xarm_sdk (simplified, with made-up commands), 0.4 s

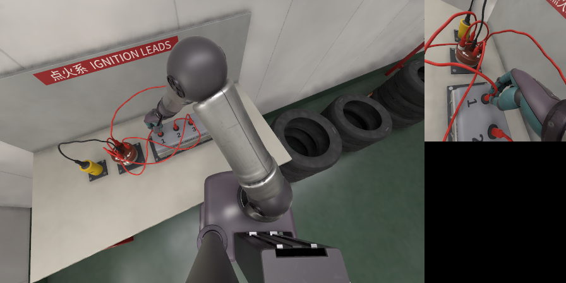R 397 413 153, -3 1 -100, 28 96 0, 2, tips 15 37 125, 24 55 125, 6 54 126, -10 40 66, -22 39 59. Base. Camera 3 155 836, 43 -1 -90, -2 -100 0
arm.set_servo_cartesian([397.1, 412.6, 153.2, 179.9, -2.0, 163.9])
arm.set_gripper_position(19)
arm.move_thumb(14.9, 37.4, 124.8)
arm.move_index(24.0, 55.1, 125.4)
arm.move_middle(6.2, 53.9, 125.7)
arm.move_ring(-9.8, 40.1, 66.2)
arm.move_little(-21.7, 39.0, 59.3)
base.move(0.0, 0.0, 0.0)

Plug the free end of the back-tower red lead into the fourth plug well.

arm.set_servo_cartesian([397.3, 412.8, 149.6, 179.9, -2.0, 163.9])
arm.set_gripper_position(0)
arm.move_thumb(15.4, 39.3, 123.8)
arm.move_index(24.1, 48.8, 125.0)
arm.move_middle(6.2, 51.0, 124.8)
arm.move_ring(-9.8, 40.2, 66.3)
arm.move_little(-21.1, 39.7, 59.1)
base.move(-0.1, 0.0, 0.0)
